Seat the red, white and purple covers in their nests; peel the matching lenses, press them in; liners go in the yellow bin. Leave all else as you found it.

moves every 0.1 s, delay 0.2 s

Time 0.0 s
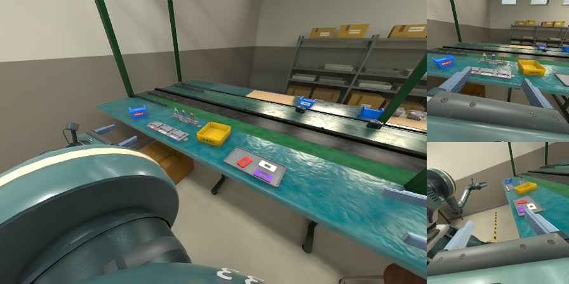C536 R592572290417512554555508583110e607587195 L409575372542508590588519457110e418606264 E546535

hold
R500498500 L500497500
R500491500e500491500 L500491500e500491500
R500482500e500482500 L500482500e500482500
R500476500e500477500 L500476500e499477500
R500475500e501477500 L500475500e498477501
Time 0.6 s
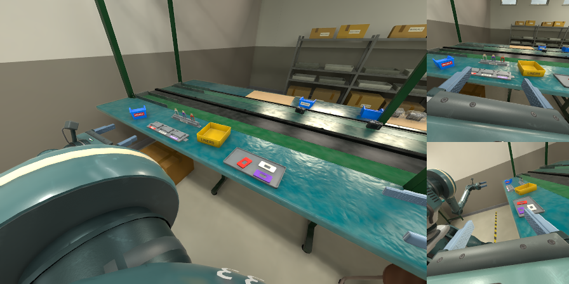C536 R592572290417512554555508583110e607588195 L409575372542509590588519457110e418607264 E546535

R500476500e501478500 L500477500e499478500
R500479500e500479500 L500479500e500479500
R500480500e500480500 L500479500e500479500
R500482500e499481500 L500482500e502481500
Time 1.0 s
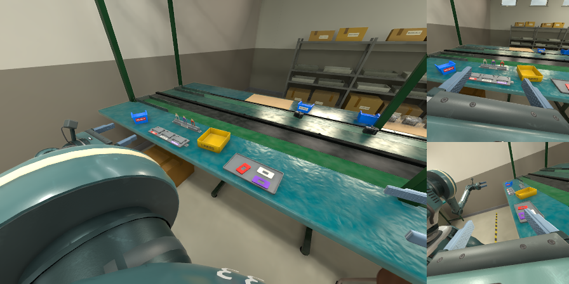C536 R592571290417512554555508583110e607587195 L409574372542509590588519457110e417606265 E546535

R500489500e498485499 L500489500e504485499
hold
hold
hold
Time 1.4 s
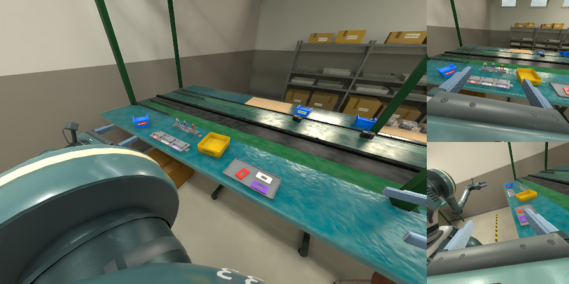C536 R592572290417512554555508583110e607587195 L409575372542509590588519457110e418606264 E546535

hold
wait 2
B500502500
B500504501
B500507501
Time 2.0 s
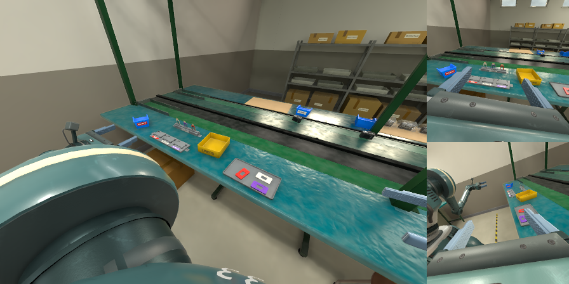C536 R592572290417512554555508583110e607587195 L409575372542508590588519457110e418606264 E546535

B501509502
B501511502
B501512502
B501514502
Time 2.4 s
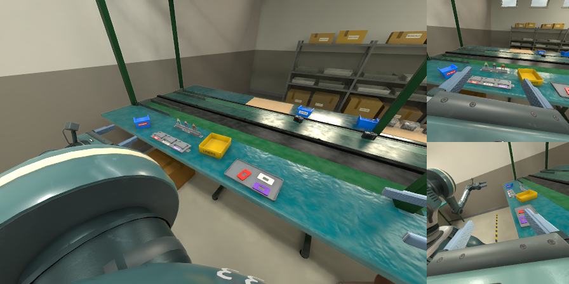C536 R592572290417512554555508583110e607587195 L409575372542508590588519457110e418606264 E546535

B501517503
B501519504
B501521504
B501522504
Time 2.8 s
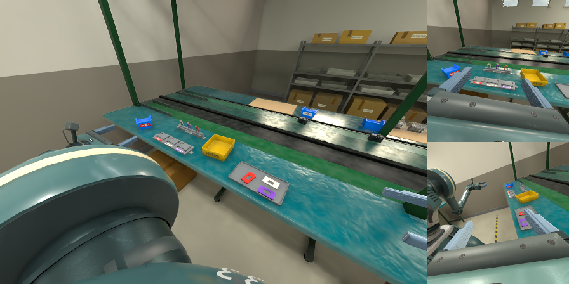C536 R592572290417512554555508583110e607587195 L409575372542508590588519457110e418606264 E546535

B501524504
B502526505
B502528505
B502529505
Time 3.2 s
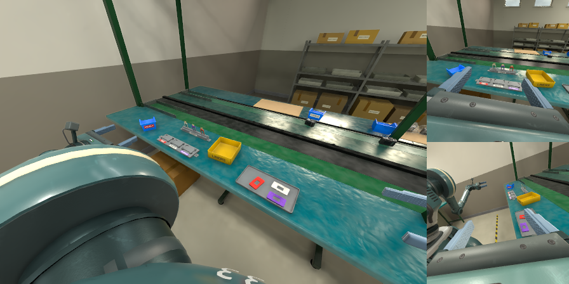C536 R592572290417512554555508583110e607587195 L409575372542508590588519457110e418606264 E546535

B502531505
B502532506
B501533506
B501534506
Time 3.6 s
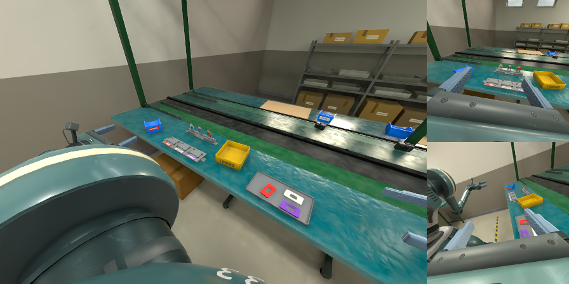C536 R592572290417512554555508583110e606587197 L409575372542508590588519457110e417606266 E546535

B502536506
B503537507
B502538507
B502538507
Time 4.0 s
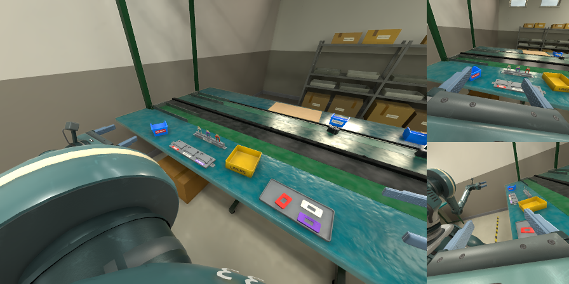C536 R592572290417512554555508583110e607587195 L409575372542508590588519457110e418606265 E546535

B502539507
B502540507
B502540507
B503540507
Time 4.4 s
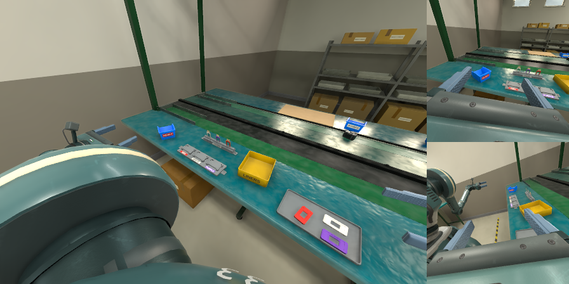C536 R592572290417512554555508583110e607587195 L409575372542508590588519457110e418606264 E546535

B503540507
B502541507
B502541507
B502541508
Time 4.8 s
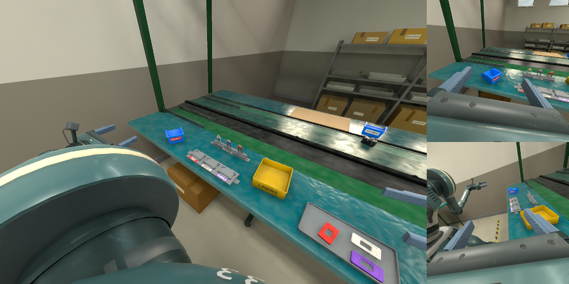C536 R592572290417512554555508583110e605587197 L409575372542508590588519457110e417606266 E546535

B502540508
B502540507
B502539507
B502539507
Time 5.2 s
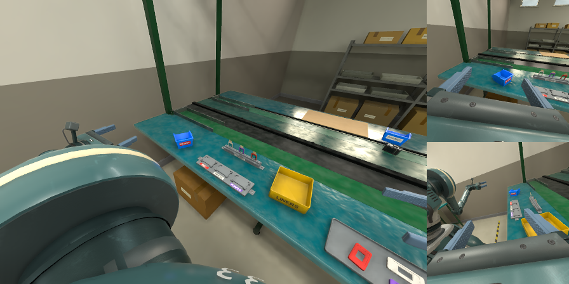C536 R592572290417512554555508583110e607587195 L409575372542509590588519457110e418606264 E546535

B502538507
B503537506
B503536506
B502536506
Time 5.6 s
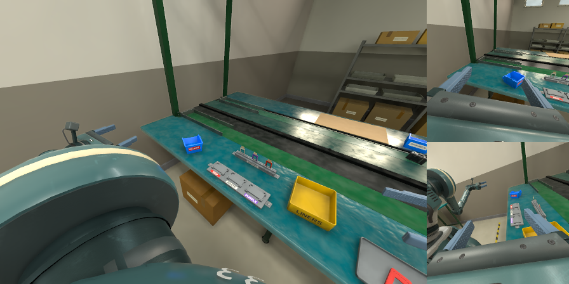C536 R592572290417512554555508583110e607587195 L409575372542509590588519457110e418606264 E546535

B501535506
B502533506
B502531506
B502530506
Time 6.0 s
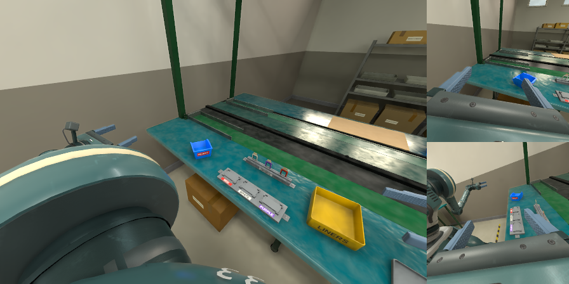C536 R592572290417512554555508583110e607587195 L409575372542509590588519457110e418606264 E546535

B501529505
B501528505
B502526505
B502524504
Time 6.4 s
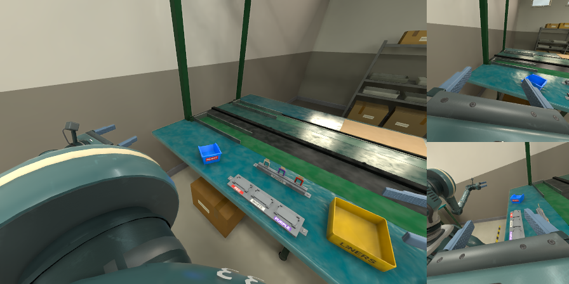C536 R592572290417512554555508583110e607587195 L409575372542509590588519457110e418606264 E546535

B501522504
B501520504
B501518503
B501516502
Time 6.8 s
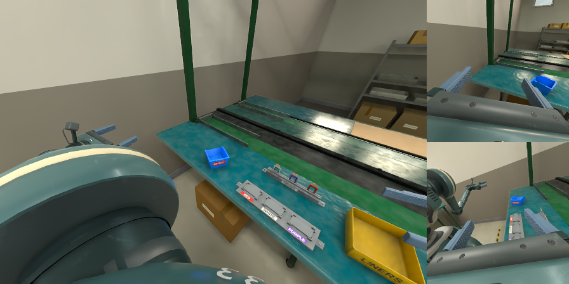C536 R592572290417512554555508583110e606587196 L409575372542509590588519457110e417606265 E546535

B501514502
B501512503
B501510502
B500508501
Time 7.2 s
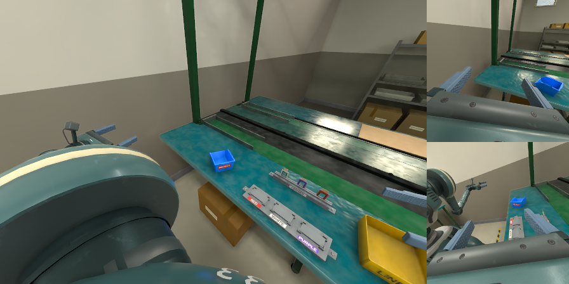C536 R592572290417512554555508583110e606587196 L409575372542508590588519457110e418606265 E546535

B500506501
B500504501
hold
hold
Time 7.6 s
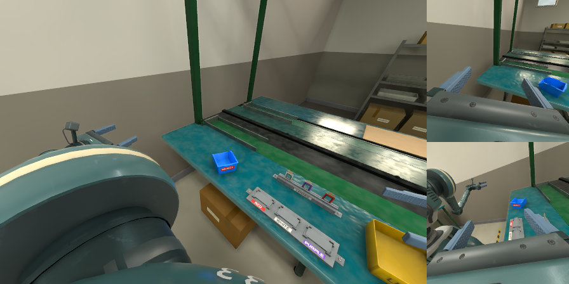C536 R592572290417512554555508583110e607587195 L409575372542508590588519457110e418606264 E546535

hold
E494500
E473502
E442505
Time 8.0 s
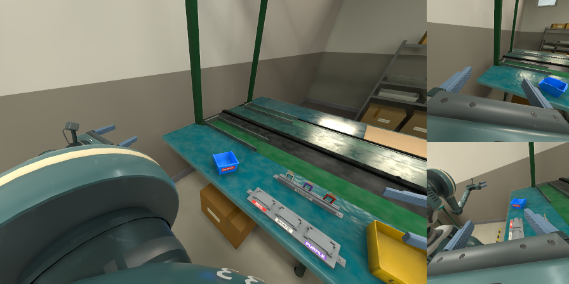C536 R592572290417512554555508583110e607587195 L409575372542508590588519457110e418606264 E546535

E408508
E380510
E365511
E364511
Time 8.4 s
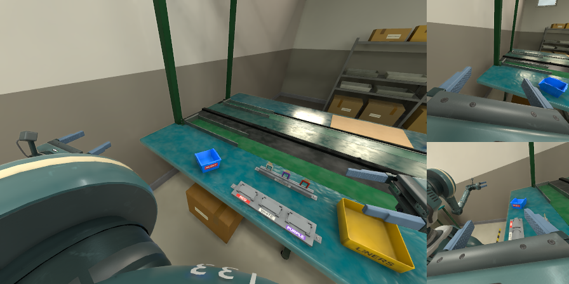C537 R582572302410512542543508590110e610586211 L389575357529508595594519470110e414605253 E538536

E377510
E404508
E440505
hold
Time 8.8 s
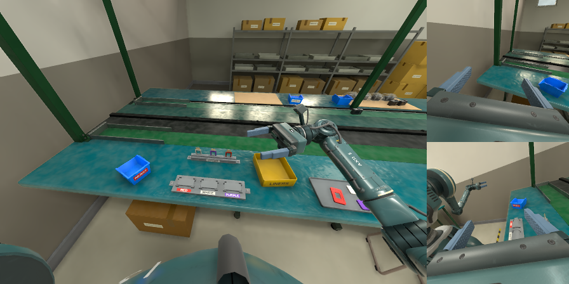C540 R523571337403512481482508598110e599585280 L334574269467508594593519531110e416604198 E502539

hold
hold
hold
hold
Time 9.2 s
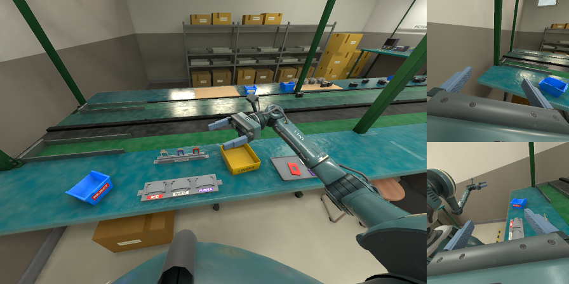C541 R500571340409512461462508592110e587585300 L330573234449508585585519549110e424604182 E490540

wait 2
B504505500
B511512500
B517518500
B518519500
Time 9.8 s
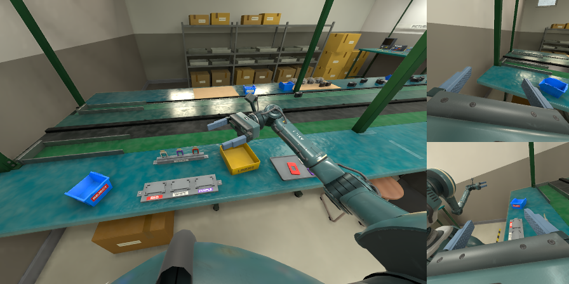C541 R500571340409512461462508592110e587585300 L330573234448508585585519550110e424604182 E490540

B513515500
hold
hold
hold
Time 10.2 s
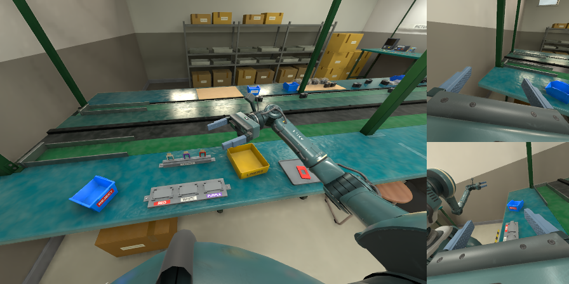C541 R500571340409512461462508592110e587585299 L330574234448509585585519549110e425604181 E490540

hold
hold
hold
hold
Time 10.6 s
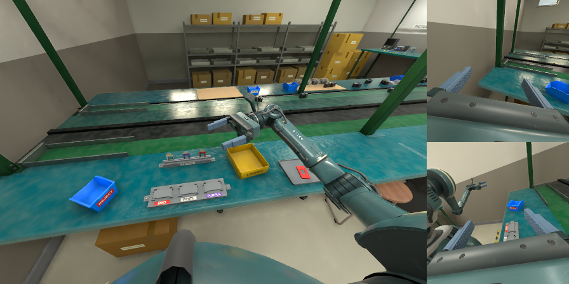C541 R500571340409512461462508592110e586585300 L330573234448508585585519550110e424604182 E490540

R500501500500500499500
R502505502499502496500
R504511504497504492500
R507518507495507486500
R512525510493510481500
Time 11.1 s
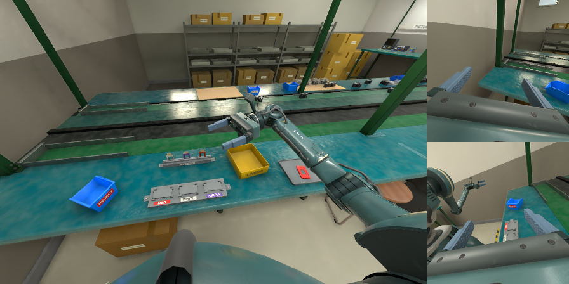C541 R500572341409516463464511593110e587585300 L330573234448508585585519550110e424604182 E490540

R518531512492514478500
R524536515491517475500
R532539517490521473500
R541540519490525472500
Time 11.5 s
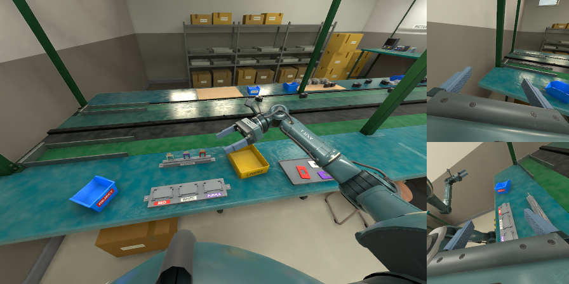C541 R506584345411539475486529595110e594580298 L330573234448508585585519550110e424604182 E490540

R550539520492529472500
R558536520493532473500e531473484
R564532518495534475500e531471481
R569526516498535478500e529472478
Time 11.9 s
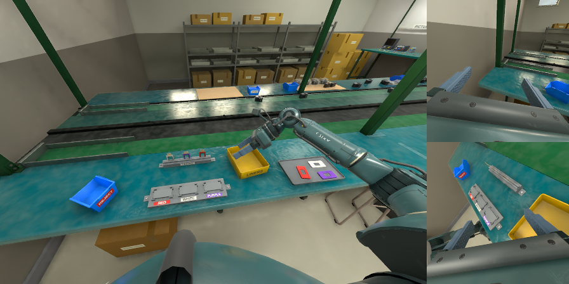C541 R525601353429571500536537586110e605573294 L330573234448508585585519550110e424604182 E490540

R571520512500535481500e526474476
R572514508502534484500e524472475
R569509504504532487500e521474474
R564505501505529490500e518478473
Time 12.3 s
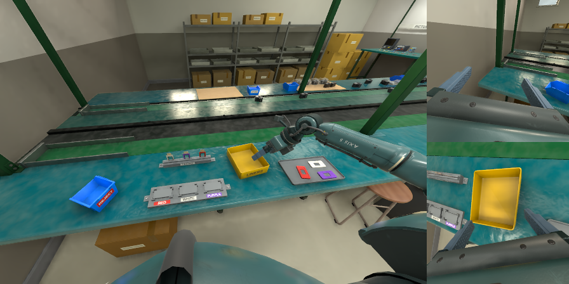C541 R556611360462589527583520553110e618561285 L330573234448508585585519550110e424604182 E490540

R558501498506526493500e514479476
R551499495507523495500e512480476
R543497494506519496500e510483479
R535497493505515497500
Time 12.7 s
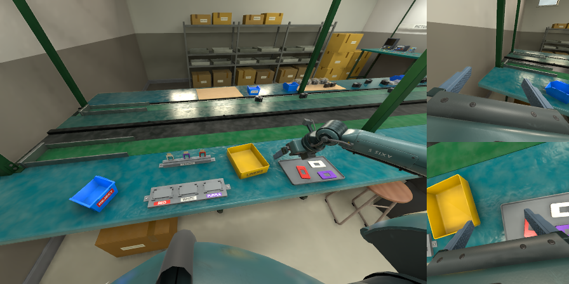C541 R583613360490589545599504515110e626550274 L330573234448508585585519550110e424604182 E490540

R527497494505512498500
R519498494503509499500
R511498497502505500500
hold
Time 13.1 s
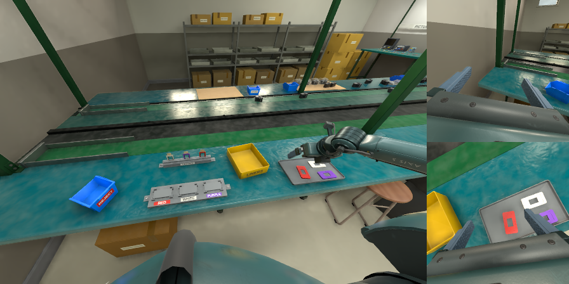C541 R597611357503585553600500494110e629544265 L330573234448508585585519550110e424604182 E490540

hold
hold
R503509499500500500460
R506519498500500500460
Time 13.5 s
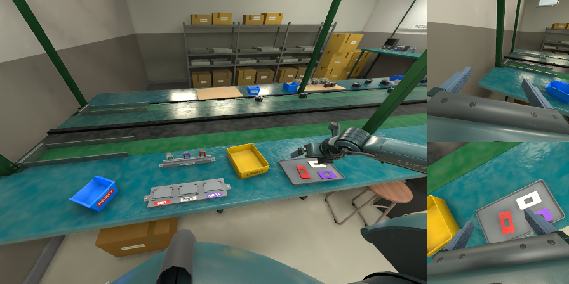C541 R599611356505584553600500491110e630542264 L330573234448508585585519550110e424604182 E490540

R509527497500500499460
R510531497500500499460
R508525497500500500460
R506516498
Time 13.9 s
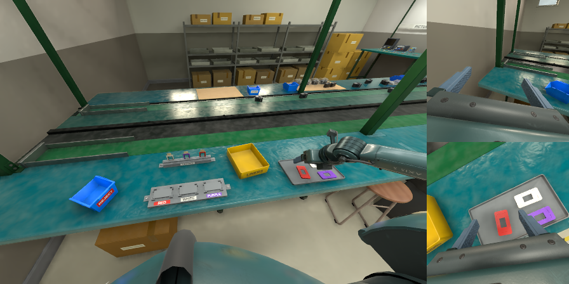C541 R601618356505584553600500491087e630543264 L330573234448508585585519550110e424604182 E490540

R503507499
hold
hold
hold
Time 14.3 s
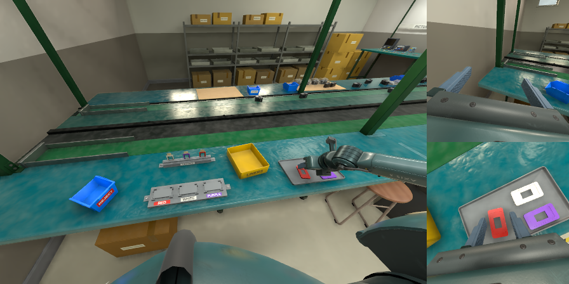C541 R604626355505584553600500491047e629545265 L330573234448508585585519550110e424604182 E490540

hold
R497506500
R496511500500499500500
R497513500
R499511500
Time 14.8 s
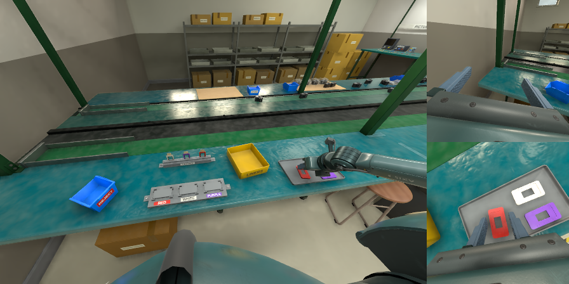C541 R603627355505584553600500491047e629545265 L330573234448508585585519550110e424604182 E490540

hold
R500502500
hold
hold
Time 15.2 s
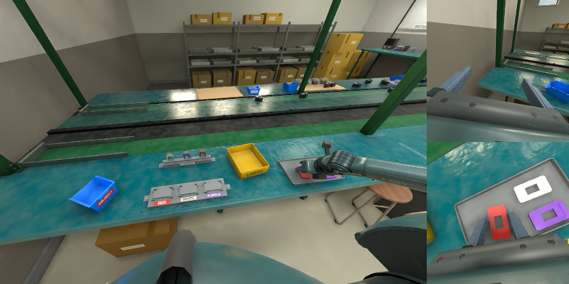C541 R602631355505584553600500492047e629547267 L330573234448508585585519550110e424604182 E490540

R500500500500500500495
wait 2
R500499500500500500495
hold
R500500500500500500495
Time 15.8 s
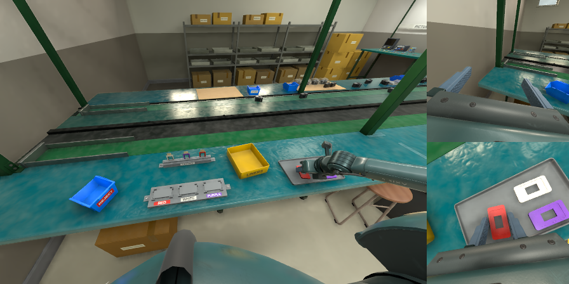C541 R602631355504584553600500492042e629547267 L330573234448508585585519550110e424604182 E490540

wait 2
R499495500
R498486500500499500500
R489475499500496500500
R474467496500491500500
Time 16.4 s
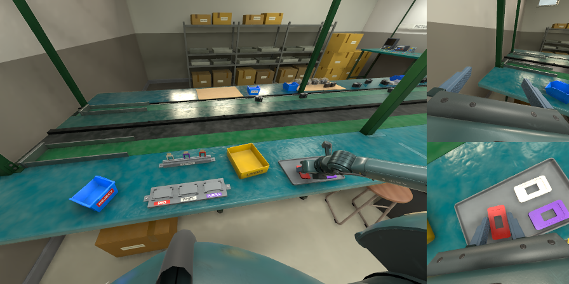C541 R602630355504584553600500492039e629547267 L330573234448508585585519550110e424604182 E490540

R462466494500487500500
R454470493500484500500
R450478493500483500500
R447489492499482500500
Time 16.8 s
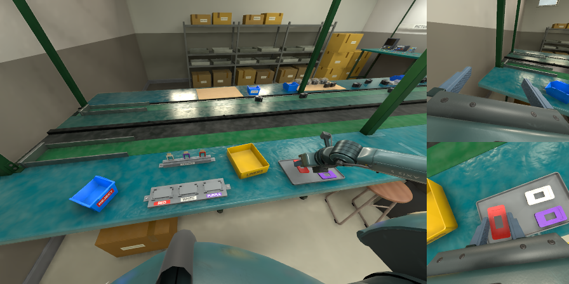C541 R592618353498584554600500504039e630544264 L330573234448508585585519550110e424604182 E490540

R445496491499481501500
R444499491500481501500e492511521
R445500491501481500500e490512523
R445500492501481500500
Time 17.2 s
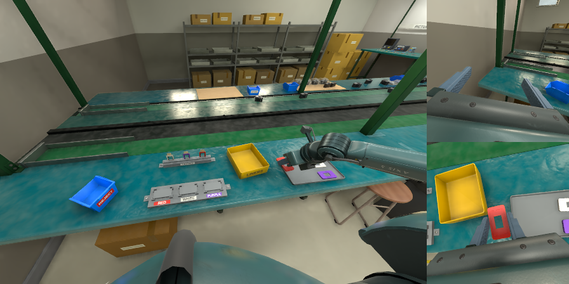C541 R573612350486585551596500527039e628547269 L330573234448508585585519550110e424604182 E490540

R445501490500481500500
R446500490499481500500
R445499490500481501500
R445499491500481501500
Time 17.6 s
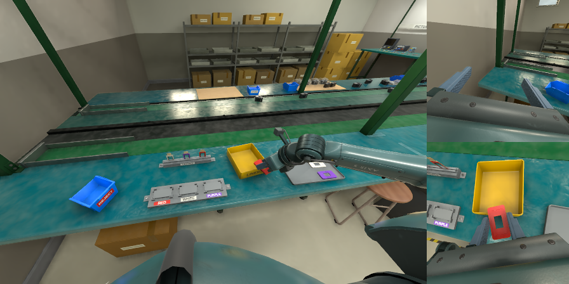C541 R545612346470585544583500556039e623553279 L330573234448508585585519550110e424604182 E490540

R446500490500481500500
R446500490500481500500
R446500490500481500500e468511530
R447500490500481500500e465509529
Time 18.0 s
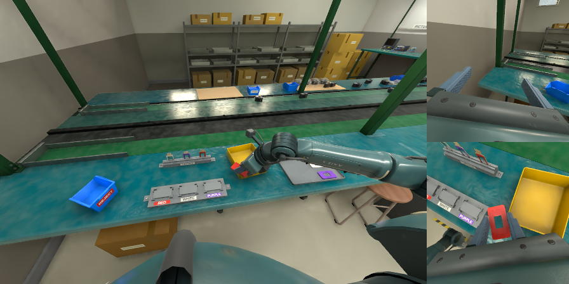C541 R522612341459585534564500577039e613561292 L330573234448509585585519550110e424604182 E490540

R447500489500481500500e462508527
R446500489500481501500
R447500490500482501500
R447500489500482500500
